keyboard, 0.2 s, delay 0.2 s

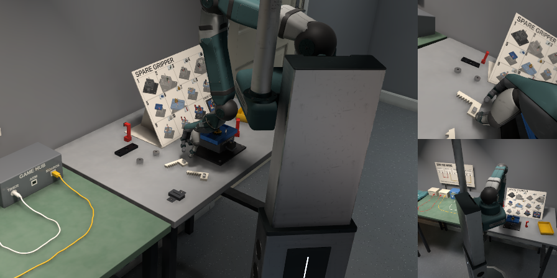R -19 964 1631, -20 97 -15, -59 0 81, 15, tips 15 26 125, 15 68 125, 7 43 74. Base. Camera 1017, 3 49 87, 100 -6 0

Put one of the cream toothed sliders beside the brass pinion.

> a3 f9 s2
